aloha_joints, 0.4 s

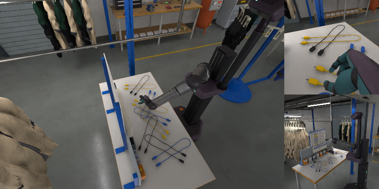R joints -36 71 -36 80 -19 51 172, 613 -52 73, 49 -37 -79, -61 -79 0, 12, tips 15 28 124, 15 65 125, 6 43 75, -10 40 66, -22 39 60. Torso joints 763. Base. Camera 871 680 1087, -23 -61 -76, -94 34 1
[-0.631, 1.235, -0.627, 1.395, -0.331, 0.897, 3.010, 0.12, 0.015, 0.028, 0.124, 0.015, 0.065, 0.125, 0.006, 0.043, 0.075, -0.010, 0.040, 0.066, -0.022, 0.039, 0.060, 0.763, 0.000, 0.000, 0.000]

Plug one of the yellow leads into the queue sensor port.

[-0.632, 1.234, -0.628, 1.397, -0.331, 0.896, 3.010, 0.12, 0.015, 0.028, 0.124, 0.015, 0.066, 0.125, 0.006, 0.043, 0.075, -0.010, 0.040, 0.065, -0.021, 0.039, 0.060, 0.763, 0.007, 0.001, 0.000]
